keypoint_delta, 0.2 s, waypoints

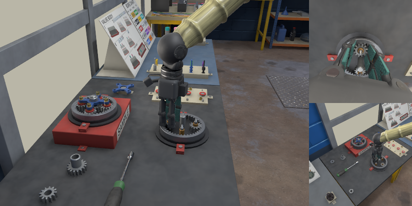R 50 459 751, -1 100 0, 40 0 92, 35. Base. Camera 509, 0 47 88, 100 0 0

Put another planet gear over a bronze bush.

R499500500495501486507501513 B500500500
